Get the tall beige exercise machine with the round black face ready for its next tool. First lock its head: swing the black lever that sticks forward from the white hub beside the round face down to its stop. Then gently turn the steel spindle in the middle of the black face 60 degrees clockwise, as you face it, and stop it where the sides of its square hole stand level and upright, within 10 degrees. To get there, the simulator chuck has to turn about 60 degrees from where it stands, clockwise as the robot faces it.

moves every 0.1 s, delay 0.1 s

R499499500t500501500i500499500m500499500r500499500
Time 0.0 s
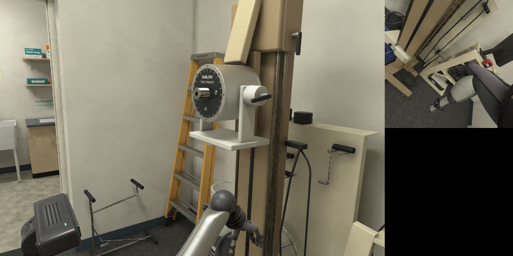C511 R541631440500600500584500554080t513490603i518589604m503590605r489590602e480633385

R497497502501500497500t500505501i500495501m500495500r500495500
R494494504504500494500t500504501i500493501
R490490507507500489500t500506501m500495500r500495500
R486486509510500485500t500504501i500499500m500499500r500496500
R483485512511500482500t500509501i500497500m500499500
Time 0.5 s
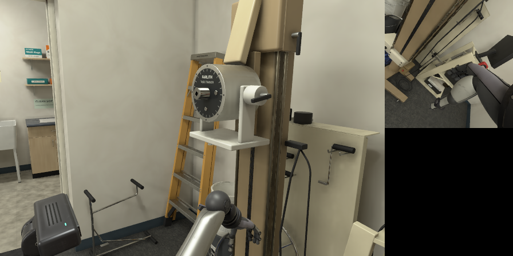C511 R539628442511599507584487553074t513496605i518582605m503584605r490583602e480630375

R482484512512499482500t499500500i499500500r500499500
R482485513512499481500t500504500i500497500m500498500
R482485513512499481500t500497499i500501500
R482485513512499481500m500498500
R482485513512499482500
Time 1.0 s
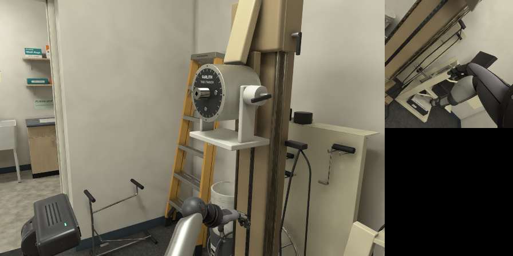C511 R533621448538589524575455548071t512498605i517581605m503582605r490582602e477627361

R483485513512500482500
R483485513512500481500
R483486513512500481500e496498491
R483486513511499481500e502502494
R485488512510499483500e506504497
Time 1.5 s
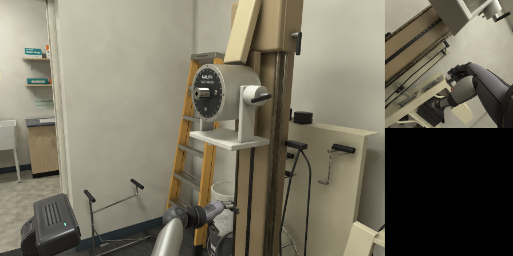C511 R526614453560569539558428538072t512497604i517582605m503582605r490582602e475625356

R488490510509499486500e506504499
R492493507506500491500e504503500
hold
R498498502
hold
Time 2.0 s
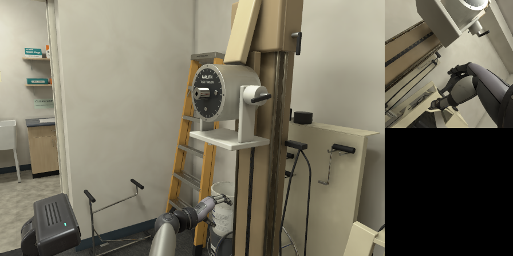C511 R523611456568558545548418532072t512497604i517582605m503582605r490582602e476626356

hold
hold
hold
hold
R498499502
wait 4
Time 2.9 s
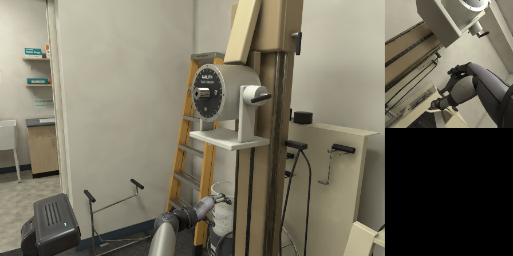C511 R523611456568558545548418532072t512497604i517582605m503582605r490582602e476626357

R499499500
R499496500e501497499
R499492500e501493499
R499488501e501488499
R499484501e500484500
R499479501e500480500
R499475501e500477500
